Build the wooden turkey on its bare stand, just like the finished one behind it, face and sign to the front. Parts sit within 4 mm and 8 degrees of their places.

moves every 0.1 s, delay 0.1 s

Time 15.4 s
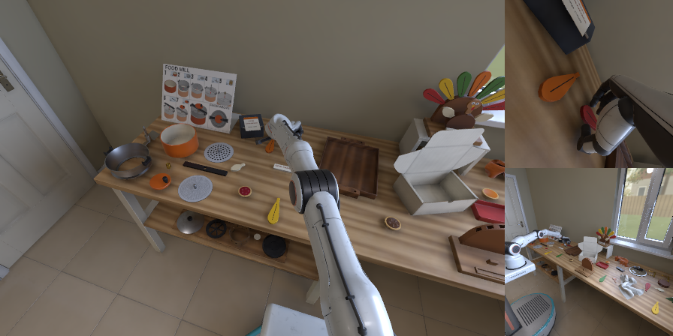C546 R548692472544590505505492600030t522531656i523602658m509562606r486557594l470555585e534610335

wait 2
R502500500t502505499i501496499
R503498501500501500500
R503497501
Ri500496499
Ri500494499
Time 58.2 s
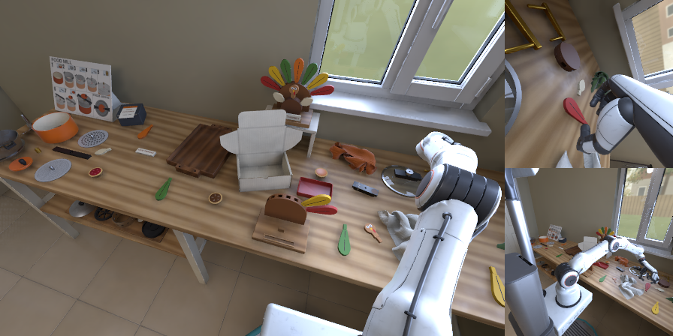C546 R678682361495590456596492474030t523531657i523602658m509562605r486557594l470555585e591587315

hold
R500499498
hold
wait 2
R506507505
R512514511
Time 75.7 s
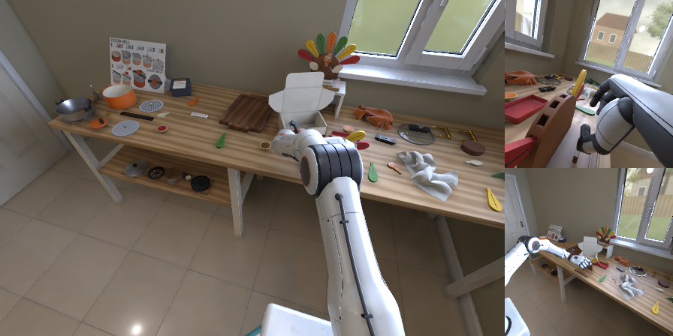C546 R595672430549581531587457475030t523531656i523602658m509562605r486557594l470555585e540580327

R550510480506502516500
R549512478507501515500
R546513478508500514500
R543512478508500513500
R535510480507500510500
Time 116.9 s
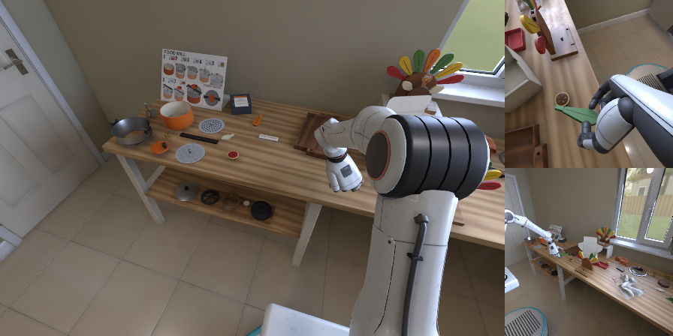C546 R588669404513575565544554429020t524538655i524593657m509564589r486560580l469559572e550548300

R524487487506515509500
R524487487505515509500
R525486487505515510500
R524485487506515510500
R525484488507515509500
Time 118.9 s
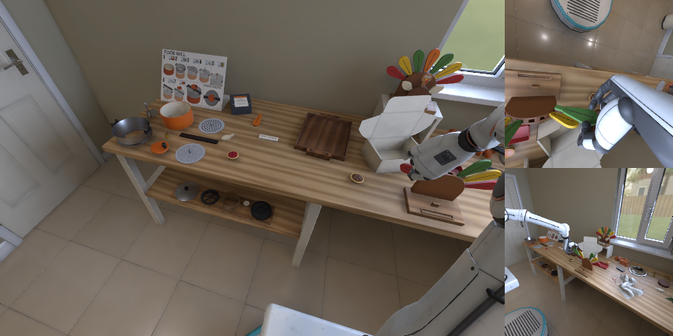C546 R647634390539557572428568485020t524538655i524593657m509564589r486560580l469559572e575544281

R522487504511510511500
R521489506511510511500
R519491509511509512500
R516494511511508513500
R513497512511508512500
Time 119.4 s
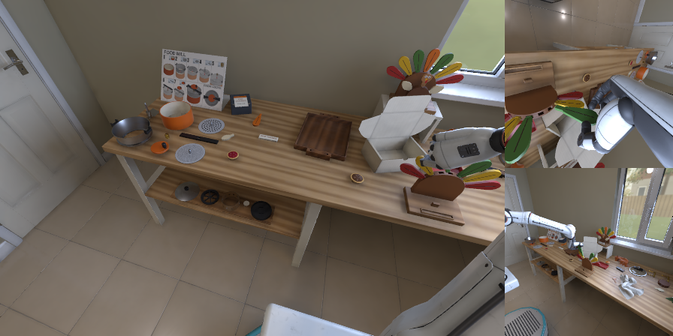C546 R658629395539553575414549511020t524538655i524593657m509564589r486560580l469559572e584549282

R511499513510507511500
R509505509508505508500
R507509505505502505500
R503507501503501502500
hold
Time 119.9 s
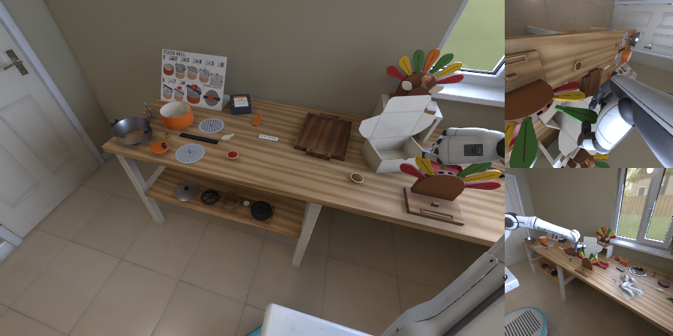C546 R663632400538550578409535523020t524538655i524593657m509564589r486560580l469559572e590554284

hold
R498499499
hold
hold
R498499499
R497499499
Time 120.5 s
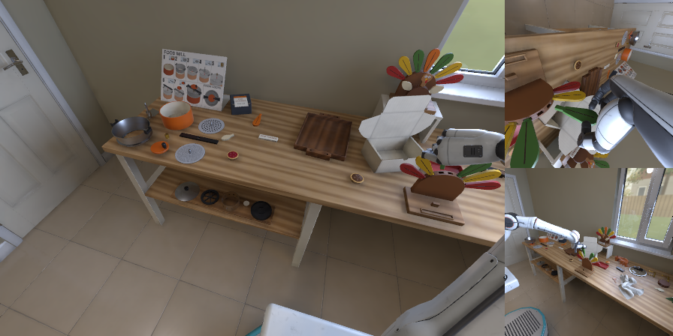C546 R663632400538549578409535523020t524538655i524593657m509564589r486560580l469559572e590554284

hold
hold
hold
R502506499500499499500
R504512498
R504512498
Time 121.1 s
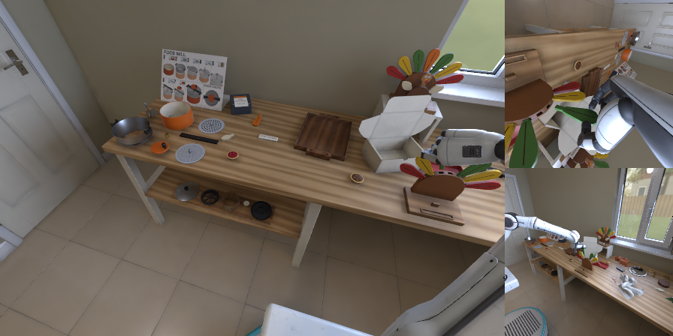C546 R663634400538549578409536522020t524538655i524593657m509564589r486560580l469559572e591555285

R502506498
R501504498500500499500
R501504498
hold
R499500499
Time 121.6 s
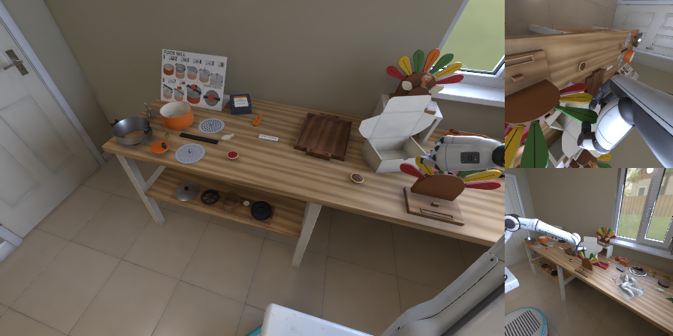C546 R665638399538549579409536522020t524538655i524593657m509564589r486560580l469559572e592556285

hold
hold
R501503499501501500500
R502508498501502500500
R503510498501503500500
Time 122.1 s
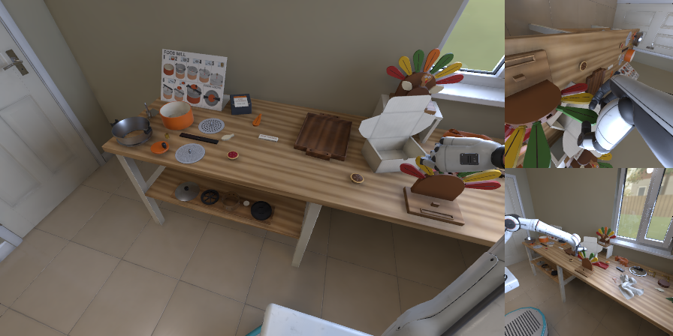C546 R665640399540548578410536524020t524538655i524593657m509564589r486560580l469559572e592556285

R502507498501503499500t501511496i502489496r500501500
R500504498t500504499i500496499
R498501499t500499500i500501500r500499500
R497501500t500498500r500499500
Rt500497500i500503500
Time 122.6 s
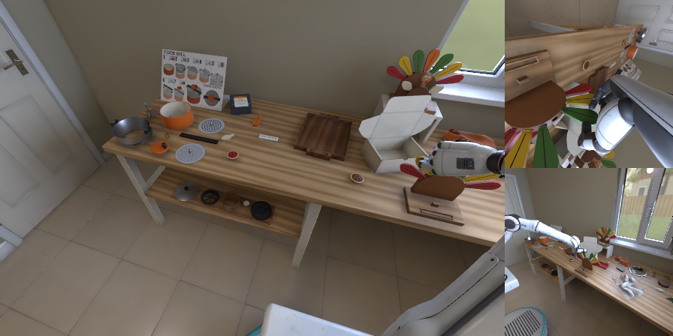C546 R666642399542547578411536526020t524537655i524593657m509564589r486560580l469559572e592556285

R498499500t500496500i499505500m500499502r500500502l500499502
Rt500498500m500499503r500499502
Rr500499502
Ri500502500l501500501
R498498498
R495497492i500502500
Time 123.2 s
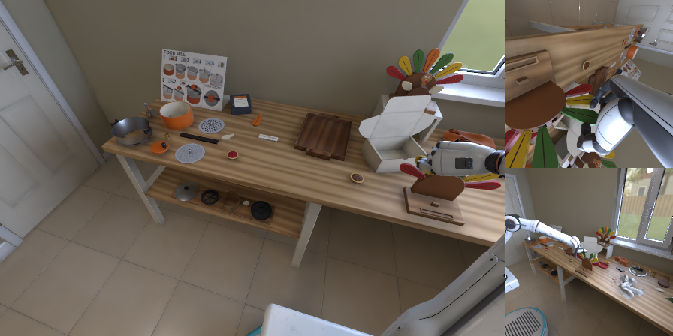C546 R665642399542547578411536526025t523534655i524598656m509563592r486559582l469558574e592556285

R492495485
R488493482499499499500i499500500m500499505r500499503l500499502
R483493484498496498500i500499500m500500508r500497505l500499505
R476498490495492496500t500501500m500500509r500499508
R471505495492488494500t500498500i500502500m500500508
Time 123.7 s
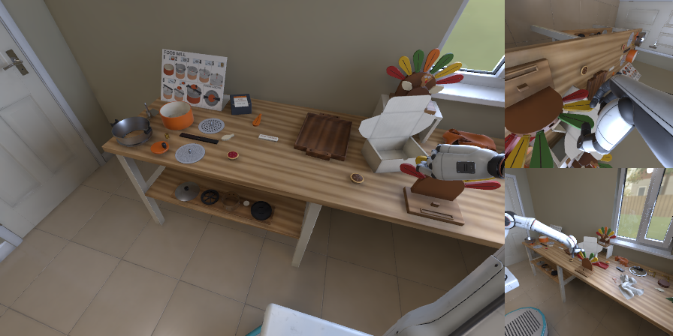C546 R659640392540548578411539522025t523534655i523599657m509562598r486557586l469557577e586550281

R468508500490486493500t499497502i499504502r499501505l501498504
R468507503490485493500t499497501l501498504
R469507505490485492500m499500501r500500503l501498504
R470507506491485492500t500499500l501500503
R470507508492485492500m500500501
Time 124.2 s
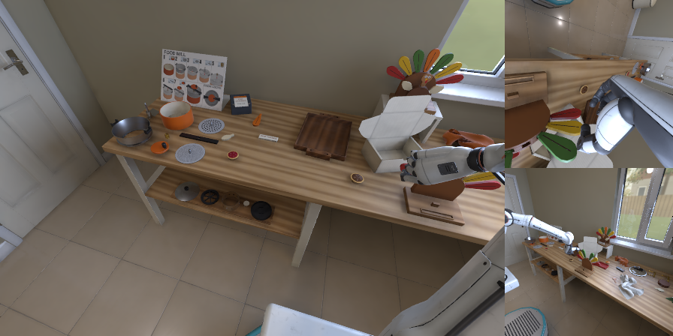C546 R642645393527556578416553491030t523531656i523602658m509562605r486557593l470555583e581548284

R470507509492484492500
R470507510492485492500
R470507510492485492500
R471506511492485492500
R471506512493485492500
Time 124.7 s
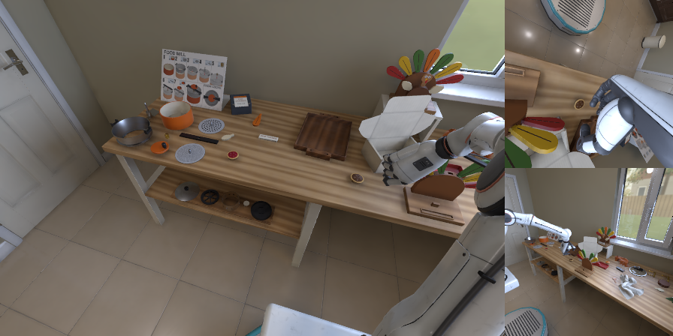C546 R625650398514564576432562461030t523531656i523603658m509562605r486557594l470555585e576549290

R470507513493485492500
R470507513493485491500
R469507514494485491500
R469507514494485491500
R470507514494485491500
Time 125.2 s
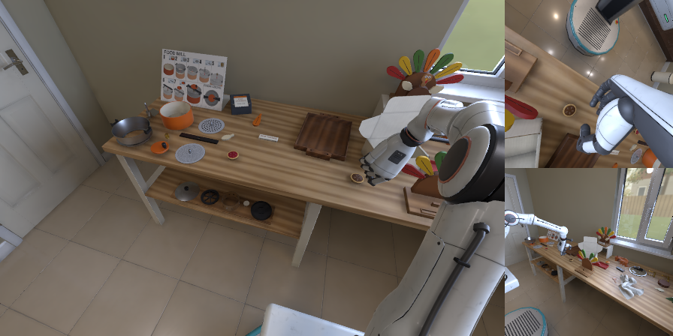C546 R609654405505571570458565437030t523531656i523603658m509562605r486557594l470555585e569551298

R469507514494485491500
R468508514494486491500
R469507514495486490500
R468508513495485490500
R467507514495485490500
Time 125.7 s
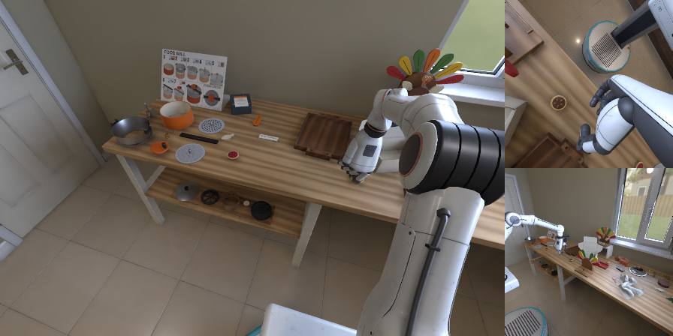C546 R592659413500578562490562422030t523531656i523603658m509562605r486557594l470555585e561556306

R468508514495486490500
R468508514495486490500
R467509513495485490500
R466509513496485490500
R466508513497486489500
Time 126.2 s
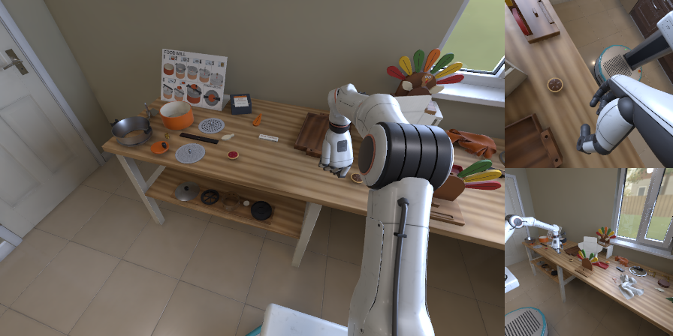C546 R574664420499585553524552418030t523531656i523603658m509562605r486557594l470555585e550562315

R466508512497486489500
R465509512496485489500
R466510511496485489500
R466510511497486489500
R466509511498486489500
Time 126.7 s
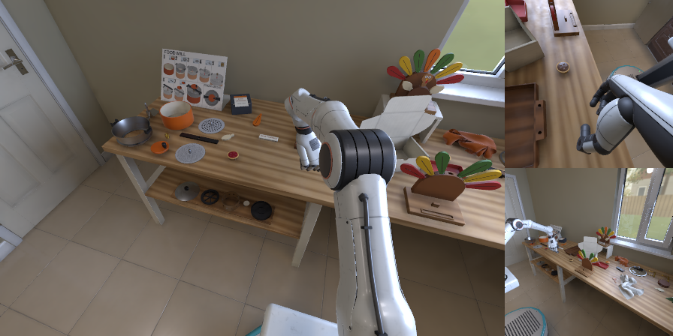C546 R555670427503588547555538426030t523531656i523603658m509562605r486557594l470555585e537571321

R465509510498486489500
R464509509498486489500
R465509509498486488500
R464510509499485488500
R464510508499485488500
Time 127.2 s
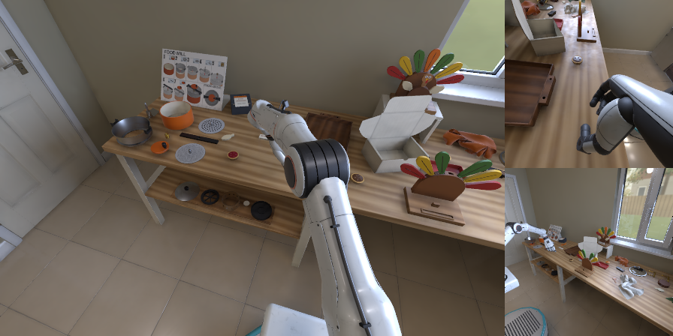C546 R536676432510589544579519442030t523531656i523603658m509562605r486557594l470555585e523582325

R464510507499486488500
R466509507499487489500
R468509506499487490500
R474507504500489491500
R480505503501492493500
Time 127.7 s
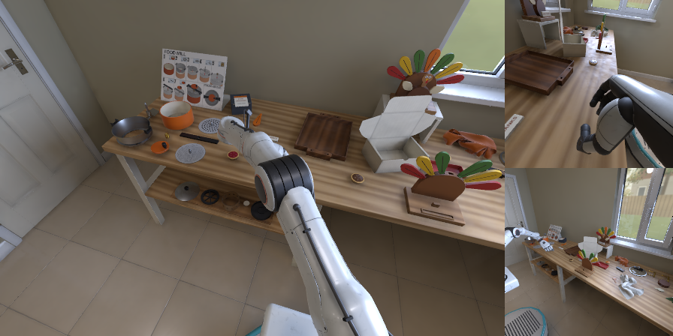C546 R518681436518588545593499464030t523531656i523603658m509562605r486557594l470555585e511593325

R489502501501495497500
R497500500
hold
hold
hold
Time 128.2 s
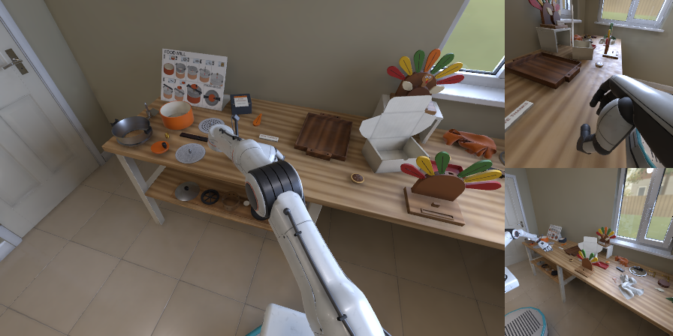C546 R514682437519587546595495470030t523531656i523603658m509562605r486557594l470555585e509594325

hold
R502498498
R503498498
hold
hold
hold
